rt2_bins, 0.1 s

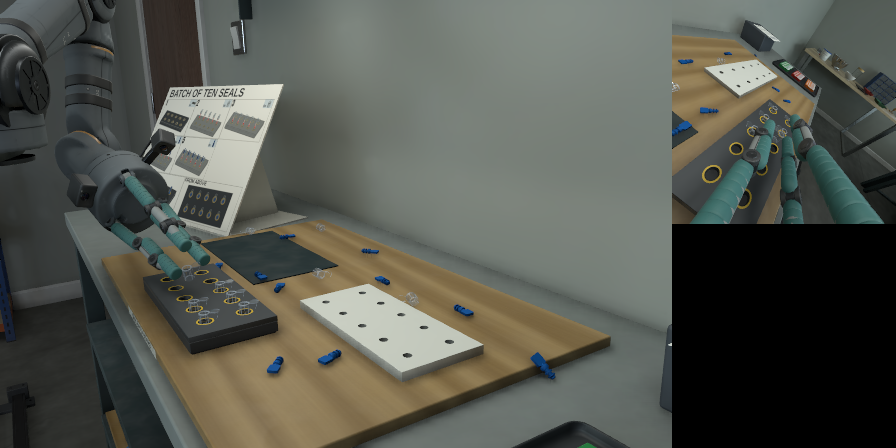R 380 -137 82, 19 -93 -33, -17 -36 92, 27. Base. Camera 223 -794 278, 47 85 -25, 87 -49 -4

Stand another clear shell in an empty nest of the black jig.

0 127 128 125 124 138 131 206 128 128 128
